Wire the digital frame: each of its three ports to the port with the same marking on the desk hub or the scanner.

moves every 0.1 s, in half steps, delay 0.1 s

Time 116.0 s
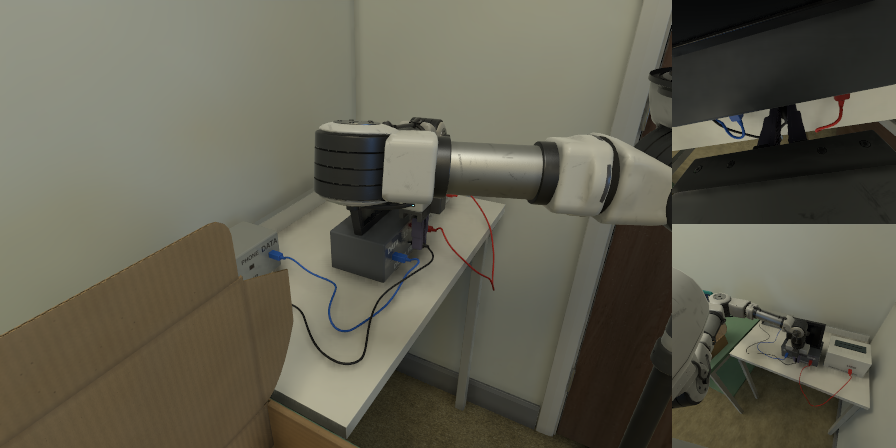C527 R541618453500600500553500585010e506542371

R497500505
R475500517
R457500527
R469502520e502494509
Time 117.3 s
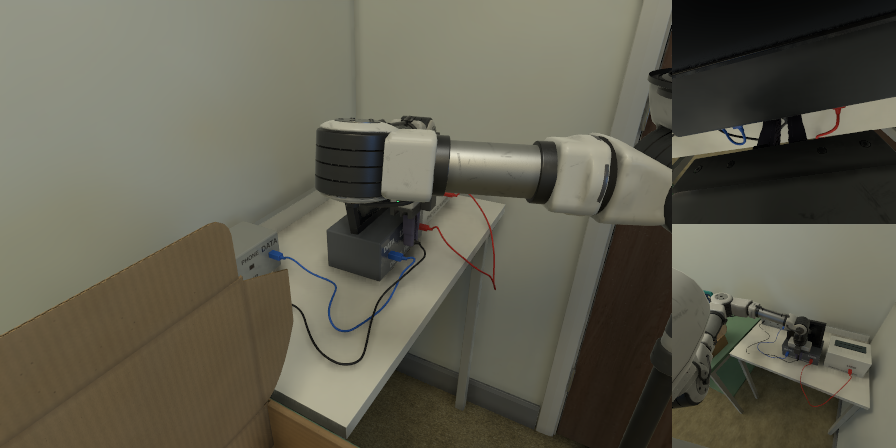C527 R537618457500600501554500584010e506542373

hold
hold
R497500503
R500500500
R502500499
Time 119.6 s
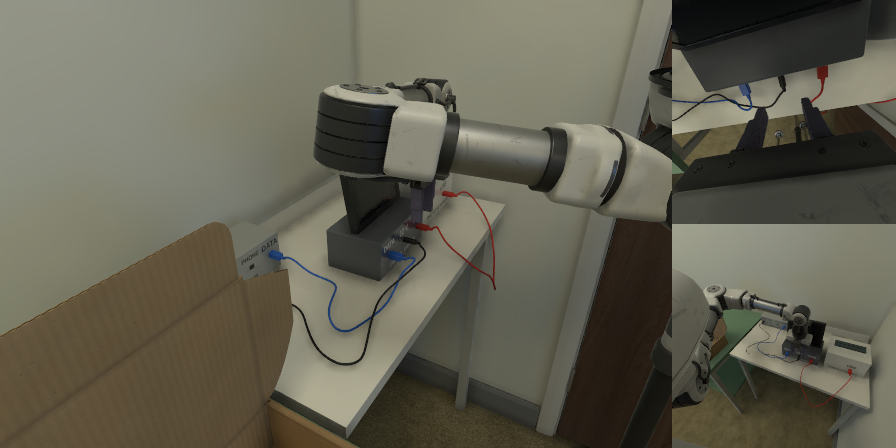C527 R543598453499600501553500585047e507532371

R518454491500500500503e506470495
R512466493
R509476495
R505486496
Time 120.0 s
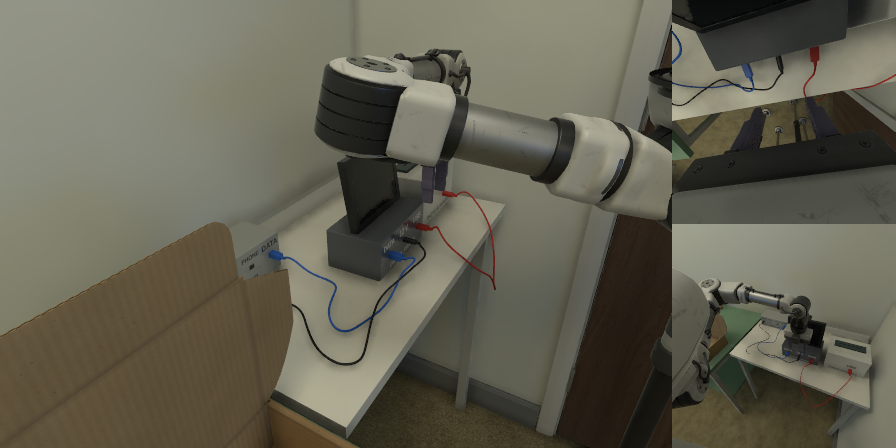C527 R547588451499600500553500585058e508526369

R503492497
hold
R500498500500500500503
hold
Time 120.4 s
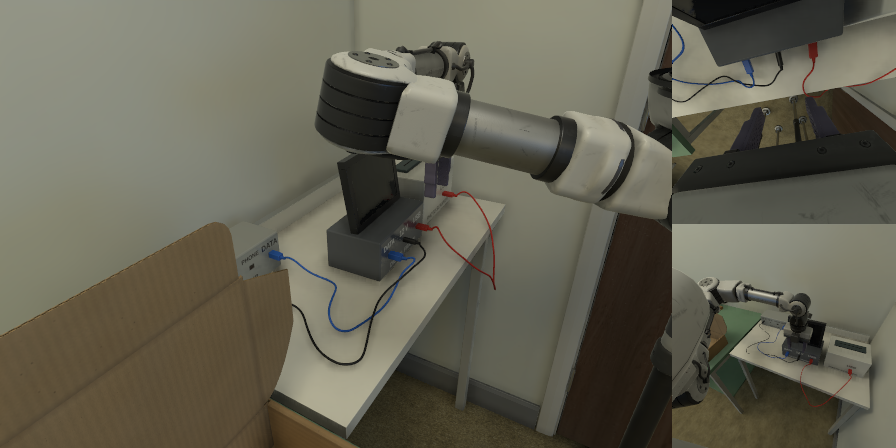C527 R548585450499600500553500585058e508525369

hold
hold
hold
hold
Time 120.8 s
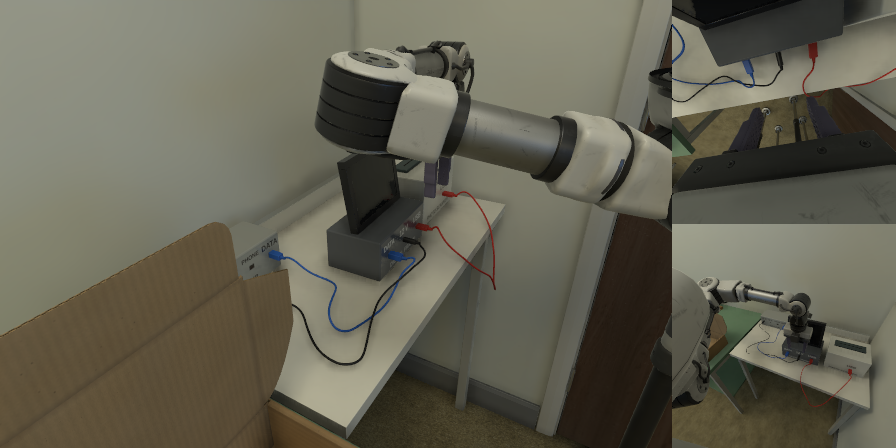C527 R548585450499600500553500585061e508525369

hold
hold
hold
hold
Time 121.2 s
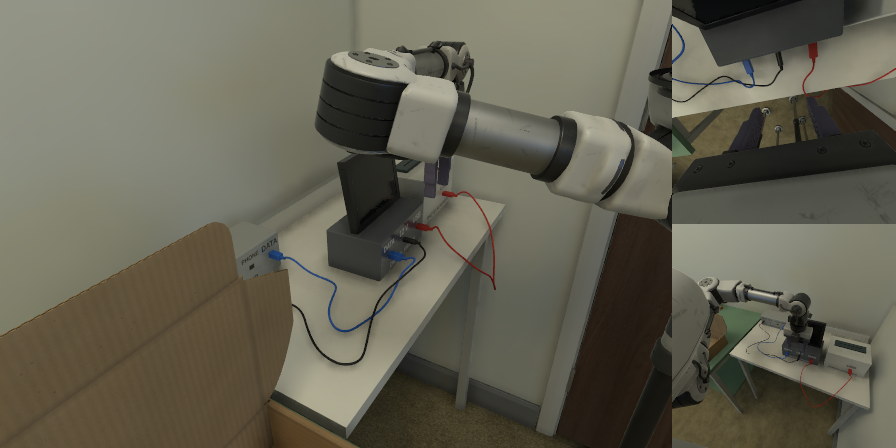C527 R548585450499600500553500585061e508525369

hold
hold
hold
hold
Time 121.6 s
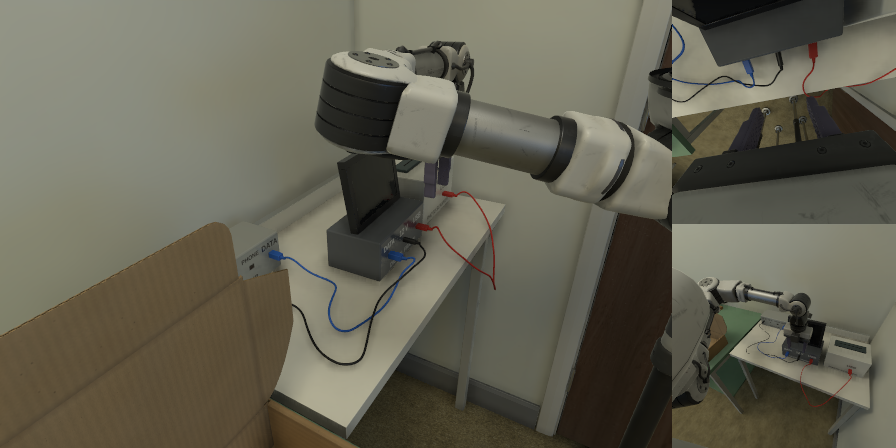C527 R548585450499600500553500585061e508525369

done
